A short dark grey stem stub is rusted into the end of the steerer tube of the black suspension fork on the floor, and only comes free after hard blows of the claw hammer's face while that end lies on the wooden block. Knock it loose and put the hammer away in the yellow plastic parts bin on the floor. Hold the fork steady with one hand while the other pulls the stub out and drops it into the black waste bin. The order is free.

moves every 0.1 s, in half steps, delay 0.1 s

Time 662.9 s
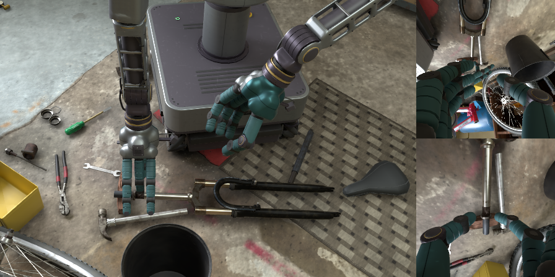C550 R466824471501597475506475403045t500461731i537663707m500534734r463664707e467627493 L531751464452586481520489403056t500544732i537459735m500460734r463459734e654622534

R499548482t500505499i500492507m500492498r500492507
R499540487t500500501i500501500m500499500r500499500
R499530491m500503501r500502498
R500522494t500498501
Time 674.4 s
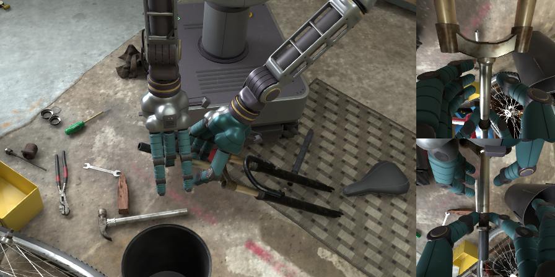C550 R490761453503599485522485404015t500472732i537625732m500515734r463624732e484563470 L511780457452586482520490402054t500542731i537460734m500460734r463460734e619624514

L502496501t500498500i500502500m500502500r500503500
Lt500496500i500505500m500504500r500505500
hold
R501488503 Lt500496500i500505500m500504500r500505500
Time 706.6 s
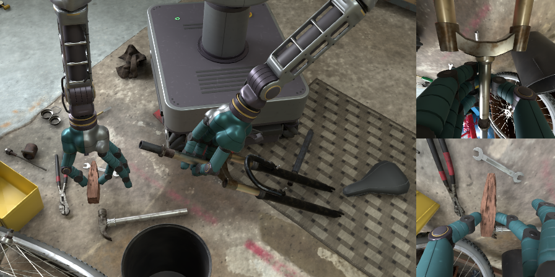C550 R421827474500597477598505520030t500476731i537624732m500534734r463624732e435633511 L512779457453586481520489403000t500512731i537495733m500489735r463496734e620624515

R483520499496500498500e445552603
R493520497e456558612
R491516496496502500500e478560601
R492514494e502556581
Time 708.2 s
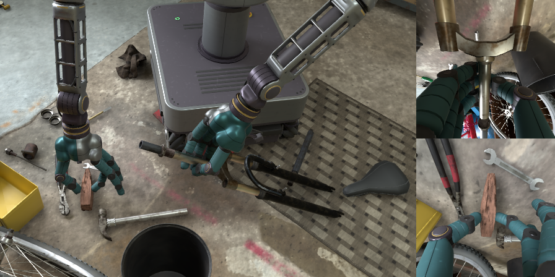C550 R415838474500597476598505520030t500476731i537624732m500534734r463624732e430653542 L512779457452586481520489403000t500512731i537495733m500489735r463496734e621624515

R515502511e516504487
R511502509t500516494m500474491e517502485
R508500507t500507498m500488497e513504490
Rt500499500m500500501e509504495
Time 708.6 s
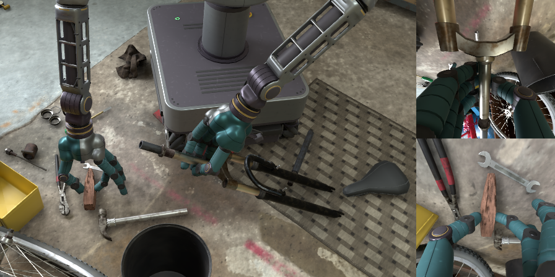C550 R418840476500597475598505520030t500476731i537624732m500534734r463624732e431653541 L512779457453586481520489402000t500512731i537495733m500489735r463496734e620624514

Rt500499500m500501500
Rt500498500m500501500
Rt500498500m500502499
Rt500496499m500504499
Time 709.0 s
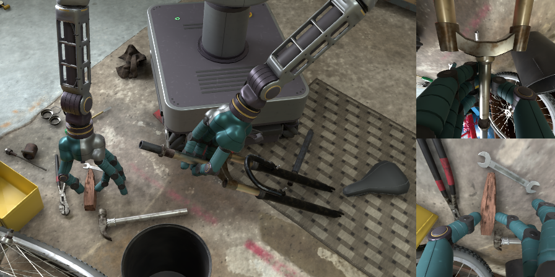C550 R418840476500597475598505520034t500474732i537624732m500536735r463624732e432653540 L512779457452586481520489403000t500512731i537495733m500489735r463496734e620624514

Rt500483500i500518491m500509500r500519490
Rt500483500i500522488m500509500r500527485
R502494501i500528484m500505500r500529482
Ri500524484m500501500r500522484
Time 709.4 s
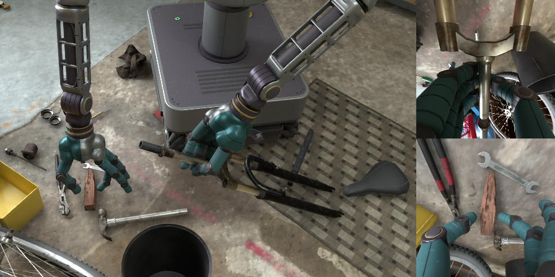C550 R418840476501597476598505520057t500460732i537641723m500545734r463644722e432653540 L512779457453586481520489403000t500512731i537495733m500489735r463496734e620624515

Ri500517488m500497500r500514489
Ri500510492r500509493
Rm500497500r500505496
hold
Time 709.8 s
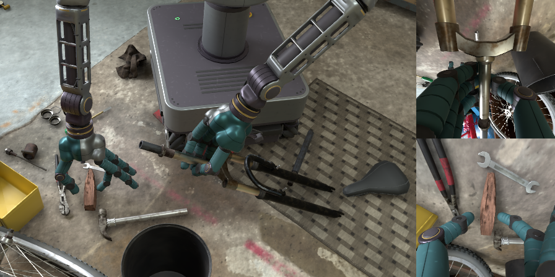C550 R418840476501597476598505520059t500456731i537662709m500543734r463662708e432653540 L512779457453586481520489403000t500512731i537495733m500489735r463496734e620624514

Ri500502498
Ri500501499
hold
R502488501
R505470504
R505454509
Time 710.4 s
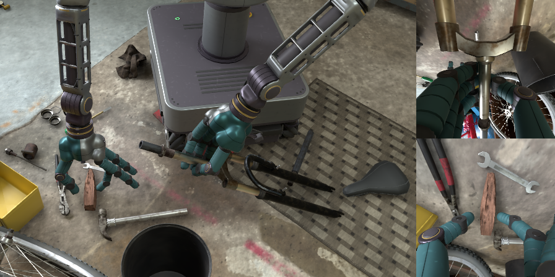C550 R418840476500597476598505520057t500456731i537664707m500542734r463664707e432653539 L512779457453586481520489403000t500512731i537495733m500489735r463496734e620624514

R504436517503500499500
R508424523503502497500
R511426522505510498500
R523446518508520497500
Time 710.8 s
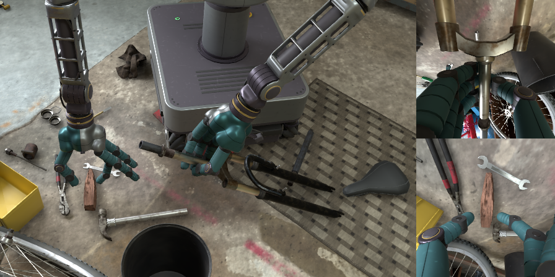C550 R418829478500596474598505519057t500456731i537664707m500542734r463664707e425636521 L512779457452586481520489402000t500512731i537495733m500489735r463496734e620624514

R532468511509528495500t500494500m500506500
R534480507507534494500t500488500m500512500
R534484505507536494500t500483500m500517500
R534486505507538494500t500481500m500518500
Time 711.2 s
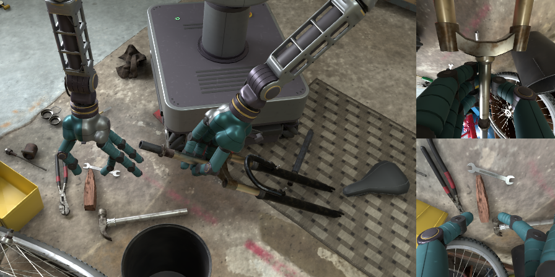C550 R422822481498597476600502500067t500452732i537664707m500546734r463664707e428626510 L512779457453586481519489402000t500512731i537495733m500489735r463496734e620624514

R535486504506538496500t500480500m500518500
R534486505506536496500t500480500m500518500
R537486504506536496500t500480500m500519500
R534486505506536496500t500481500m500519500
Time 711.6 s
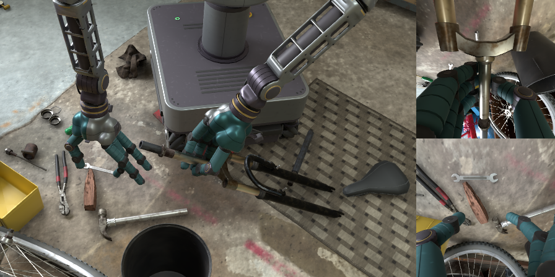C550 R429819483496598480596498473110t500430732i537664707m500568735r463664707e434623504 L512779457452586481520489402000t500512731i537495733m500489735r463496734e620624515

R536488506506536496500t500481500m500519500
R535488504506536496500t500481500m500518500
R539492501504536495500t500482500m500518500
R542496493504536495500t500480500m500518500
